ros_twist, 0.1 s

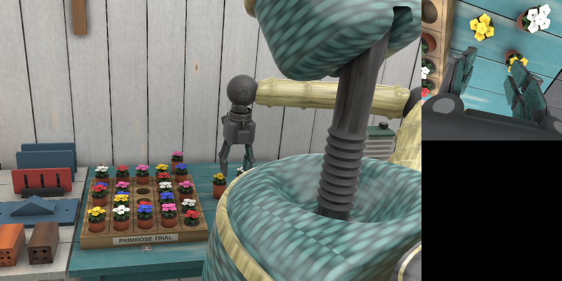R 602 -324 974, 1 0 -100, -43 -90 -1, 56. Base. Camera -198 382 1475, 74 -56 -37, -59 -81 5

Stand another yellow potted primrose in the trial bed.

twist: {linear: {x: -0.051, y: -0.134, z: -0.037}, angular: {x: 0.00, y: 0.00, z: 0.00}}
gripper: {position: 0.056}
cmd_vel: {linear: {x: 0.000, y: 0.000}, angular: {z: 0.00}}
